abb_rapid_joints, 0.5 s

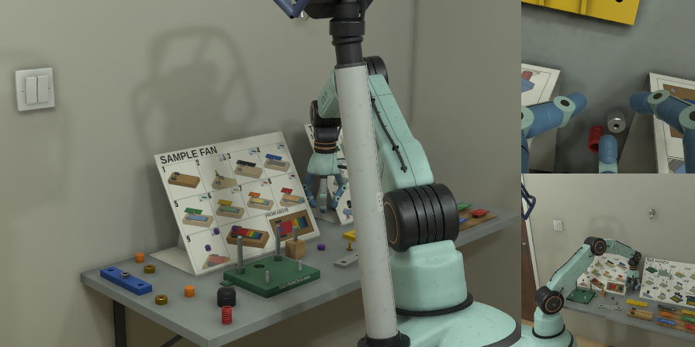R joints 34 39 70 7 62 -106, 491 -337 72, 1 0 -100, 35 94 0, 44, tips 0 -30 146, 26 15 146, -26 15 146. Torso joints 187. Base. Camera -838 1209 685, 69 -68 -25, -70 -71 0
MoveAbsJ [34.0,39.0,70.3,7.2,61.5,-106.3], vmax, fine, tool0;
g_MoveTo 44.1;
Set_thumb [0.0,-30.2,146.4];
Set_index [26.3,15.0,146.3];
Set_middle [-25.9,14.7,146.4];
Set_torso [186.6];
Set_base [0.0,0.0,0.0];

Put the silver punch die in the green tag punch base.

MoveAbsJ [35.1,44.8,61.7,14.7,70.2,-126.7], vmax, fine, tool0;
g_MoveTo 39.4;
Set_thumb [0.0,-28.2,146.6];
Set_index [24.0,14.1,146.5];
Set_middle [-23.4,13.4,146.7];
Set_base [0.0,-0.1,0.0];
